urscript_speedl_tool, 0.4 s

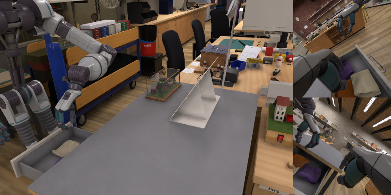R -627 553 772, 48 85 -22, 77 -52 -36, 24, tips 21 36 153, 30 80 155, 6 80 154. L -409 588 949, 0 100 0, 38 0 93, 39, tips 21 -29 153, 30 -88 155, 5 -88 154. Base. Camera 1506, -1 44 90, 100 3 0

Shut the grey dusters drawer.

speedl(in_tool([0.000, 0.000, 0.000, 0.00, 0.00, 0.00]), a=5) # right
rq_move(204) # right
set_thumb([0.000, 0.000, 0.000]) # right
set_index([0.000, 0.000, 0.000]) # right
set_middle([0.000, 0.000, 0.000]) # right
speedl(in_tool([-0.001, 0.129, -0.054, -0.02, -0.01, -0.13]), a=5) # left
rq_move(159) # left
set_thumb([0.000, 0.007, 0.000]) # left
set_index([0.000, -0.006, 0.000]) # left
set_middle([0.000, -0.006, 0.000]) # left
set_base([0.000, 0.000, 0.000])
